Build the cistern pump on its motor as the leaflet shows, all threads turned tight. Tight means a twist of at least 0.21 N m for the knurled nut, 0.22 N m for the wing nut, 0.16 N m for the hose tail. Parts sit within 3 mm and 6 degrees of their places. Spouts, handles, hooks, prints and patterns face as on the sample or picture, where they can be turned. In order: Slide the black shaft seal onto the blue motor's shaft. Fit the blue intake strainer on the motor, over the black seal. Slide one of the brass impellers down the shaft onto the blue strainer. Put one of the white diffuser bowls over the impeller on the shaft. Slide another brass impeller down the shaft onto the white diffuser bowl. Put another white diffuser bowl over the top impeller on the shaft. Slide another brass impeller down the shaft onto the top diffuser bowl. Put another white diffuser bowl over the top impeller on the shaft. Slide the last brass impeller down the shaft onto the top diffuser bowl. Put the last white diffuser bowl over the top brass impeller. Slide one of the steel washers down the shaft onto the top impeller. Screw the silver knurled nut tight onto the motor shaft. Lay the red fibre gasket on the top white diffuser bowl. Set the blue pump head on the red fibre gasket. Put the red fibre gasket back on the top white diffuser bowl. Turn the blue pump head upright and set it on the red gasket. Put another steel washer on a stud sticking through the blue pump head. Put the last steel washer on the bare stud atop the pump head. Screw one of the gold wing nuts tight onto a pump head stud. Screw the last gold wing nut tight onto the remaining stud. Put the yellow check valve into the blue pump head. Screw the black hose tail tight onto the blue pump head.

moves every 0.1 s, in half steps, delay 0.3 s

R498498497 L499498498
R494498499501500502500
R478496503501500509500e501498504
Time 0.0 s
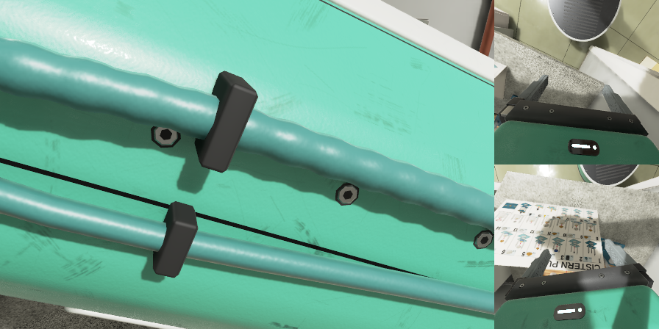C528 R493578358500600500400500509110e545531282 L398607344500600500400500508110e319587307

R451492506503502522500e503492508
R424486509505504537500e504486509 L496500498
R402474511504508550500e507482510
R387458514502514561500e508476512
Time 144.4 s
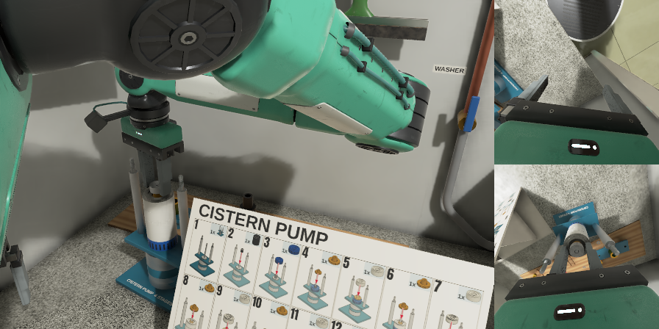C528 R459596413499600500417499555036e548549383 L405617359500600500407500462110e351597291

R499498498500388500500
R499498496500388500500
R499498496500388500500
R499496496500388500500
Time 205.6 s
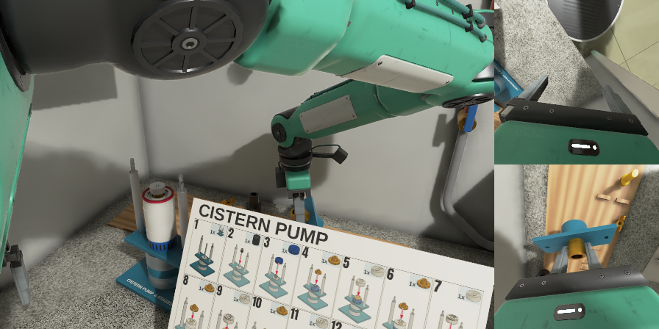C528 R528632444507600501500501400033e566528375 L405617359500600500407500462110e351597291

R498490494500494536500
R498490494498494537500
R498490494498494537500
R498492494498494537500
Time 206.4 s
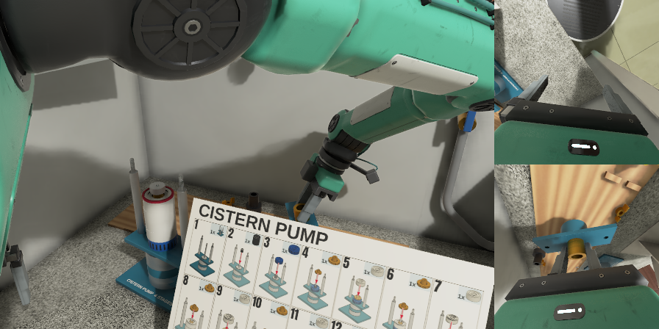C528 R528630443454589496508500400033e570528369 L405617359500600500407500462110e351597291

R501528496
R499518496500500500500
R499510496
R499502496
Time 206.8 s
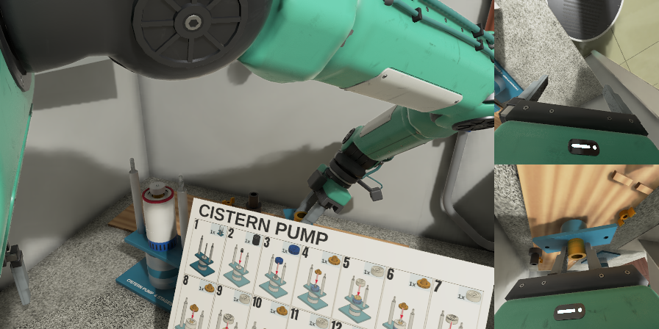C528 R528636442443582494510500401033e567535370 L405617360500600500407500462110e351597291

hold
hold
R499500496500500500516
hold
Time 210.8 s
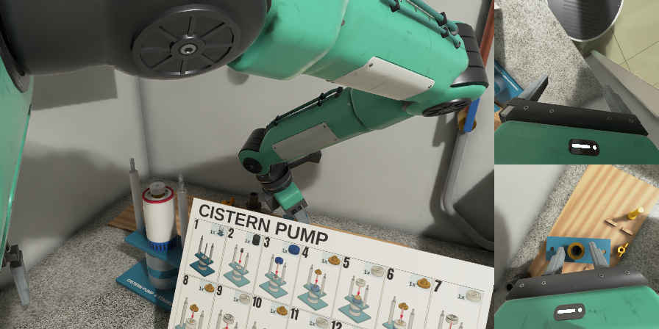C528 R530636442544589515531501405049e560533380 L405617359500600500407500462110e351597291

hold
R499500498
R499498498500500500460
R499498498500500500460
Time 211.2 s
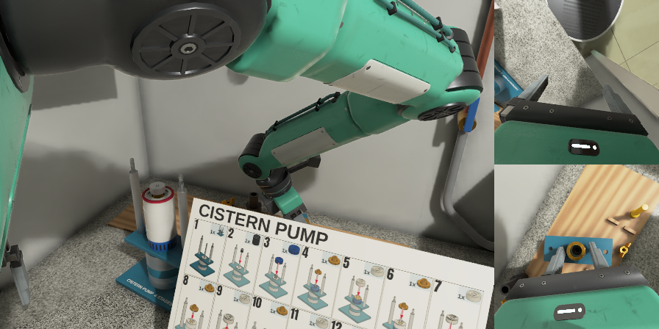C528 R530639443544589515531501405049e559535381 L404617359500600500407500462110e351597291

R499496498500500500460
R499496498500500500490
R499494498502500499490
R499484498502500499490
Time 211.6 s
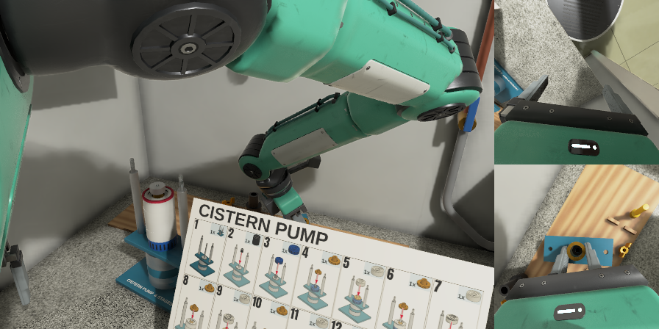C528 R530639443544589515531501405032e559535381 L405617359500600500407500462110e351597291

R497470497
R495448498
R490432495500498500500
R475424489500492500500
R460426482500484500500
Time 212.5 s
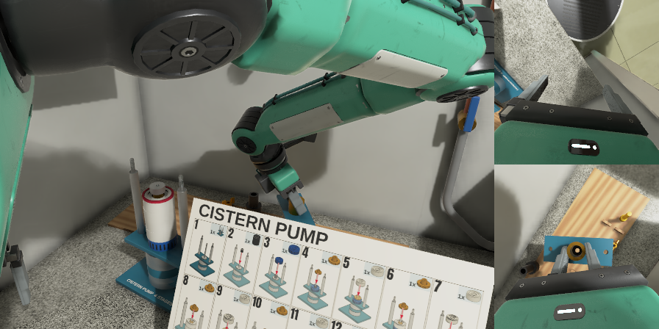C528 R526622441543589518537501407032e564527378 L405617359500600500407500462110e351597291

R424426469499472498500e494488513
R421428468499472498500e487490519
R419430466500472500500
R418434465500472500500
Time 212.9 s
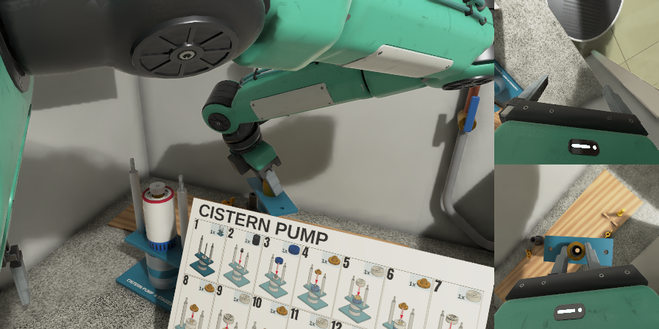C528 R511607434538589526555501416032e566524378 L404617359500600500407500462110e351597291

R418436465500470500500
R414438464500470500500
R411438463500470500500
R411442461500470500500
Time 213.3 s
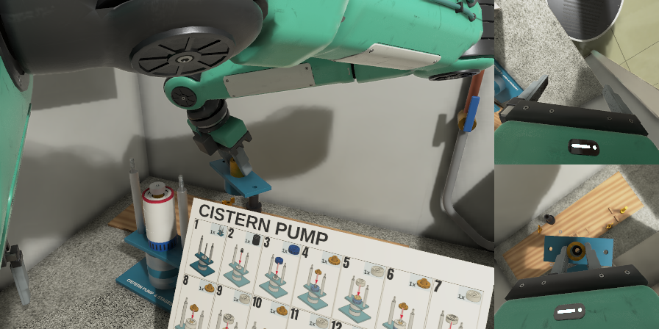C528 R494592428533588534571501429032e563522382 L404617359500600500407500462110e351597291

R416446463500470500500
R421450466500472500500
R435466471500476500500
R452484476500482500500
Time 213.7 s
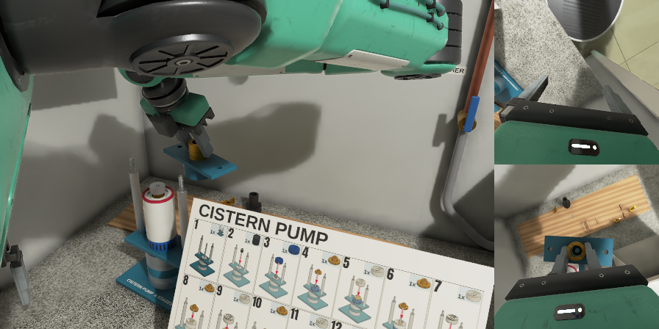C528 R476580420525588540585501447032e555525390 L405617359500600500407500462110e351597291

R471508484500490500500e477506514
R484524491500496500500
R494526494500498500500
R496518495
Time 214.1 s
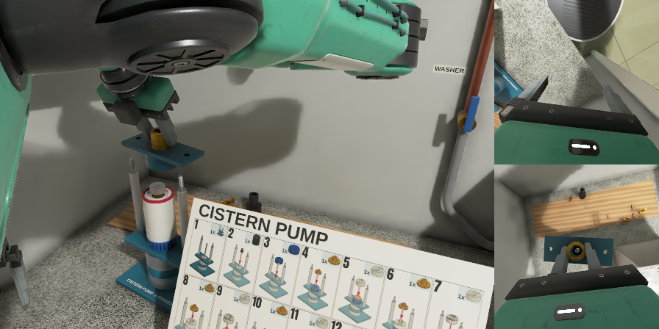C528 R462573414517588544593500463032e545527396 L404617359500600500407500462110e351597291

R499508496
hold
hold
hold
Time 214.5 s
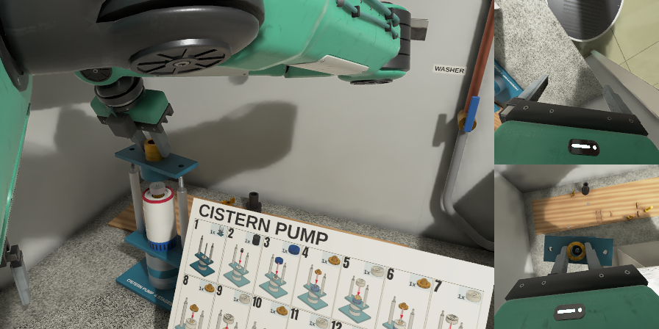C528 R460578413516588544594500465032e544529397 L405617359500600500407500462110e351597291

R495500498
R492504496503498501500
R494506496
R497504497
R499504496
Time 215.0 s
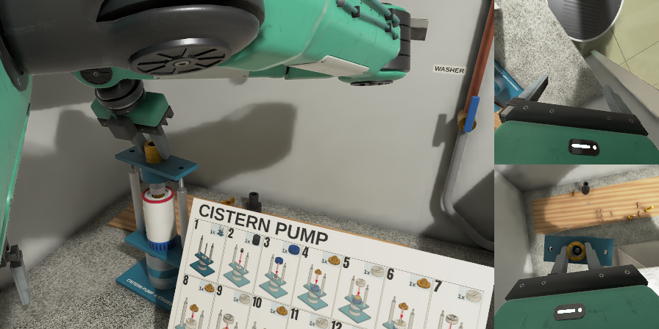C528 R460579413516588544594500465032e544529397 L405617359500600500407500462110e351597291

R499504496
R499502496
hold
hold
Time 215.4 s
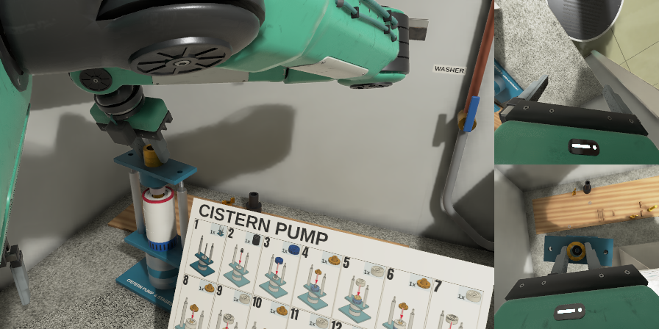C528 R460581413515588545594501466032e543530397 L405617359500600500407500462110e351597291

hold
R499506496
R499516496
R499520496
R499518496
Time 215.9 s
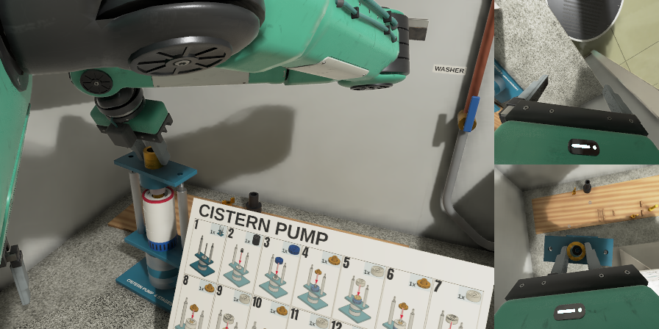C528 R460581413515588545594501466032e543530397 L405617359500600500407500462110e351597291

R499514496
R499510496
hold
hold
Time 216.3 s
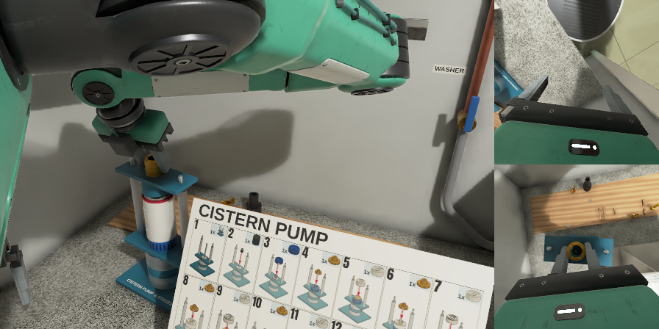C528 R460586413515588545594501466032e543532396 L405617359500600500407500462110e351597291

R499500498500500500513
hold
hold
hold
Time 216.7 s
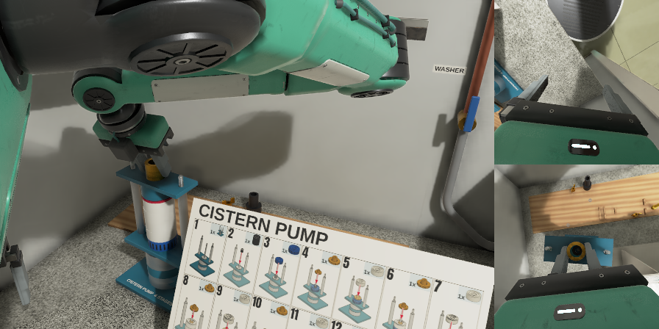C528 R460587413516588545594501466032e543533396 L405617359500600500407500462110e351597291

R499496496
R499484496
R497470497
R497456499
R500452500498500501500
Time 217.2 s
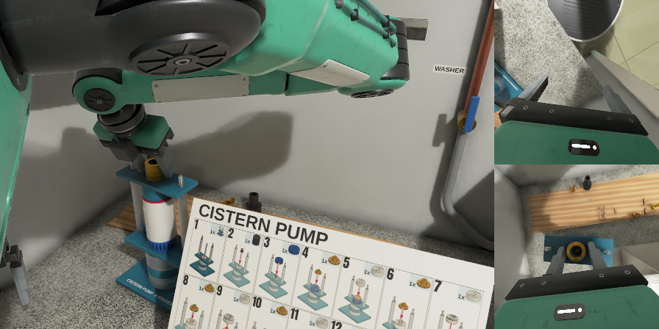C528 R460587413516588545594501466045e543533396 L405617359500600500407500462110e351597291

R504468507497502503500
R508492518493504504500
R518522534487508505500
R525544549481510506500
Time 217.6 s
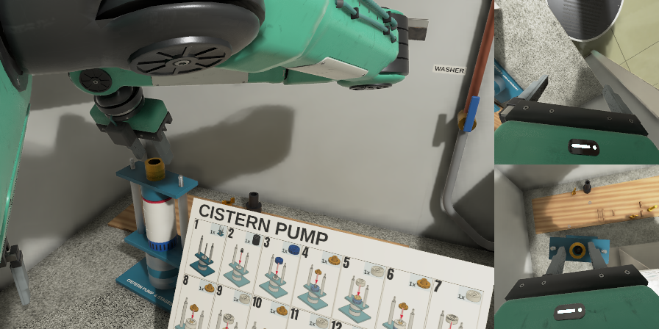C528 R460580413515588544594501466045e544530397 L404617359500600500407500462110e351597291

R531560559476510510500
R530568564475512513486
R524574564475512513500
R516582558477512512500
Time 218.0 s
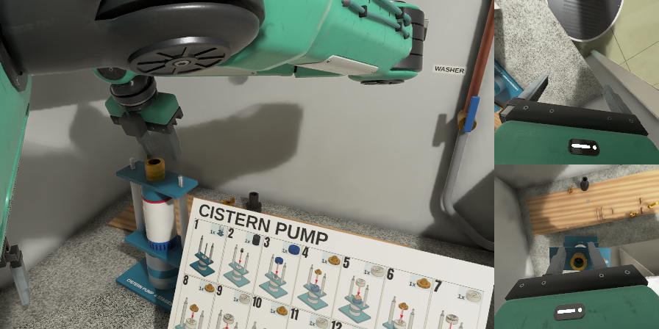C528 R463583421514593535592501461045e548528394 L405617359500600500407500462110e351597291

R500588551480510511500
R489594542484508510500
R476596534488506508500e453542516
R469598526492506507500e444546517
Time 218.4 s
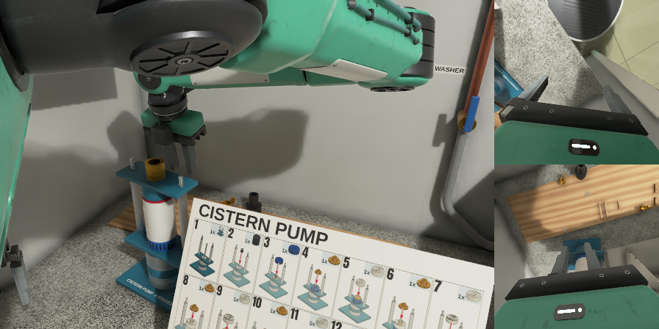C528 R468600435508598516588501453031e549530392 L405617359500600500407500462110e351597291

R465598521494504506500e441550514
R467596515493504504500e440550510
R476582510
R484570503499502503500
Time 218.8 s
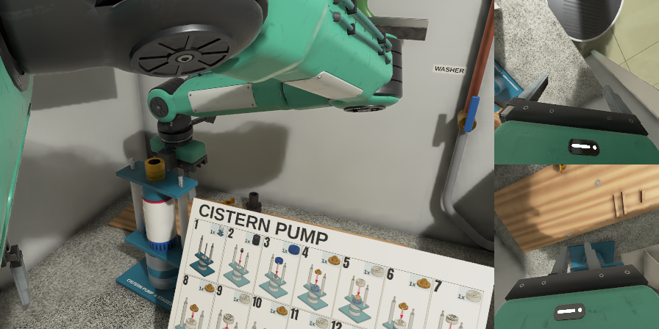C528 R464620444502600505586501448031e540539395 L404617359500600500407500462110e351597291

R491552499
R496534499500500500500
R499516498
hold
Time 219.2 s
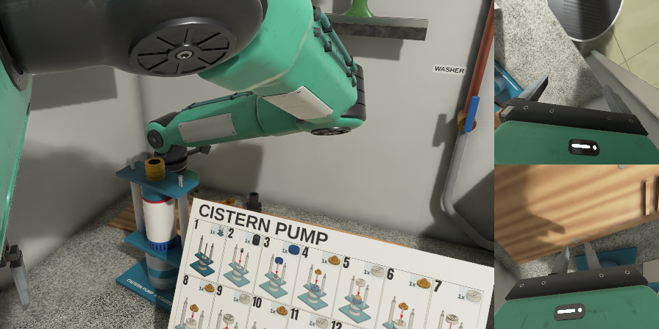C528 R459639447500600501584501446031e530548396 L404617360500600500407500462110e351597291

hold
hold
hold
R499504496
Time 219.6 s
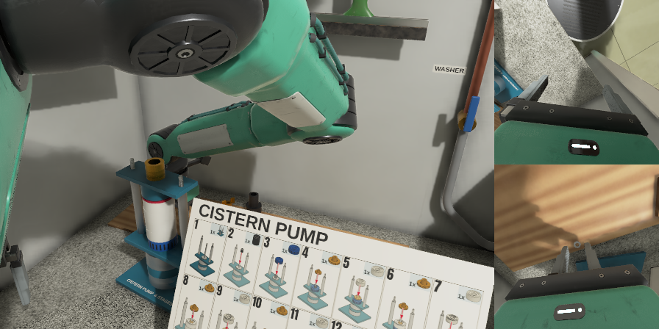C528 R459644447500600501584501446031e528551396 L405617359500600500407500462110e351597291

R498510494
R498518494
R501522496
R501520496
R499512498
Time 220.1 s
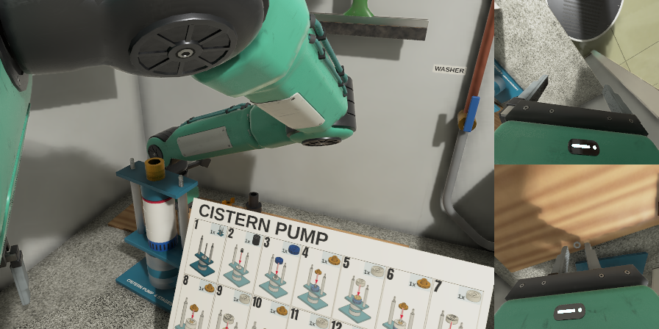C528 R459646447499600501584501447031e527551395 L405617359500600500407500462110e351597291

R499504498
hold
hold
R499502498500500500469
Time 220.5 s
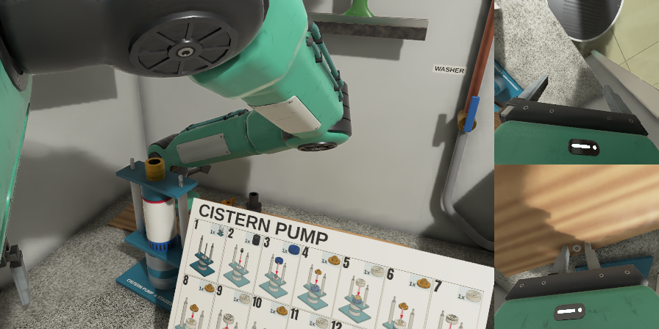C528 R459649447499600501584501447031e526553395 L405617359500600500407500462110e351597291

hold
hold
hold
hold
hold
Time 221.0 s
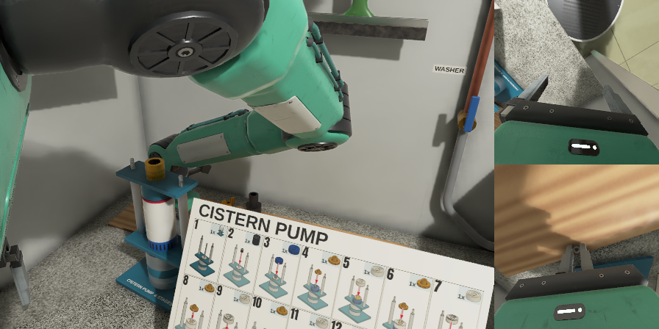C528 R459649447499600501584501446014e526553395 L405617359500600500407500462110e351597291

R501494496
R499482498
R499462498
R499440496
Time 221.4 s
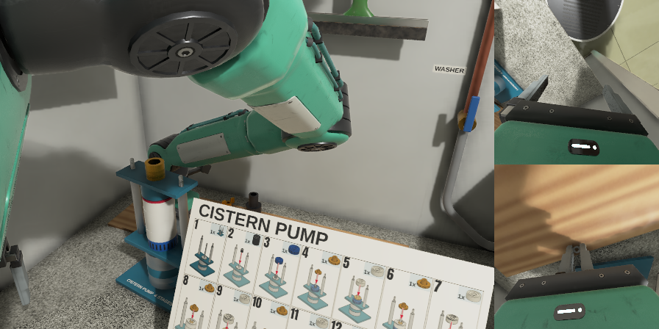C528 R459649447499600501584501447014e526553395 L405617359500600500407500462110e351597291

R501426489
R502416482
R504410473e537458504
R505404465
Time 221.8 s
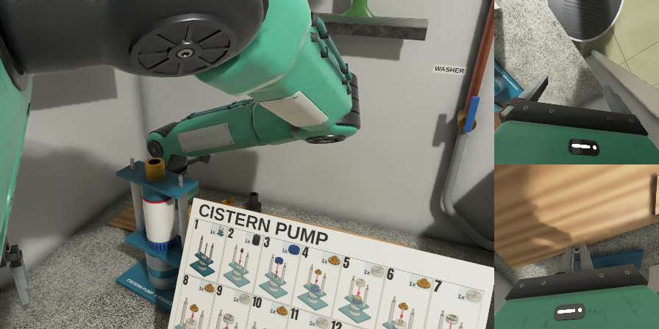C528 R459638446499600501584501447014e531549395 L405617359500600500407500462110e351597291

R507400459500496500500
R509398457500492500500
R509398457499488498500
R507400458497484499500
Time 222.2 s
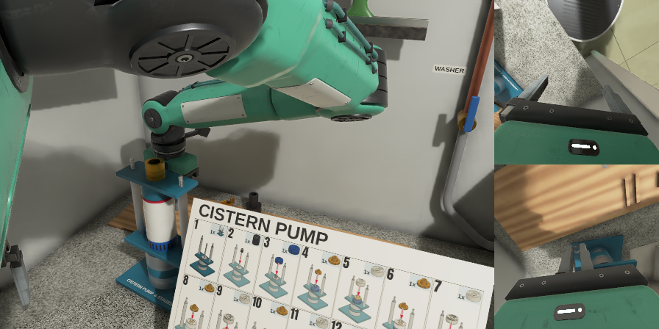C528 R460622440499600501585501447014e538542395 L405617359500600500407500462110e351597291

R501402460498478501500
R493410462500476500500
R475420464499478498500
R454430465497478499500
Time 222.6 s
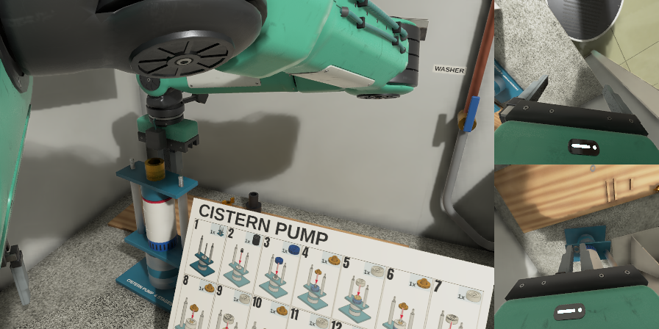C528 R462600431499600501590501455014e546533394 L405617359500600500407500462110e351597291

R440444468498480501500e460492531
R440456474500484500500e456494532
R451474481500490500500
R468494486500494500500
